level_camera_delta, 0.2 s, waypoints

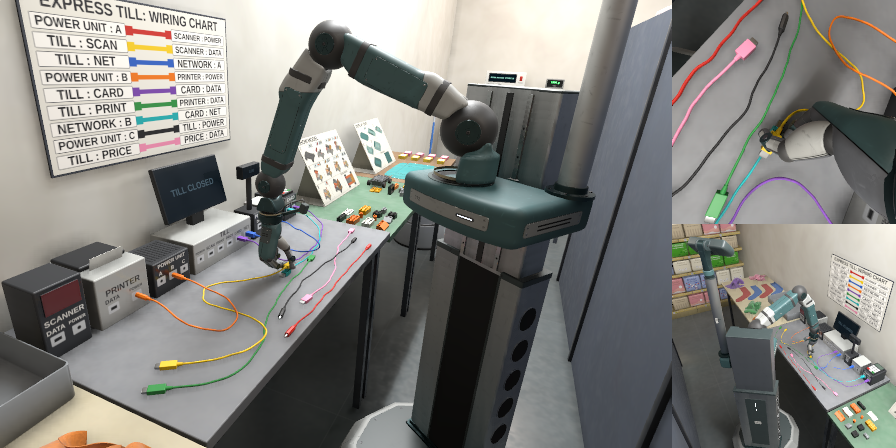R -120 518 1028, 32 80 51, -43 60 -67, 0, tips 50 48 114, 20 45 119, 5 36 70. Base. Camera 1343, 2 36 93, 100 -5 0

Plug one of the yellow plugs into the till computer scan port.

R499500500t497502500i500498499m500500500 B500500500
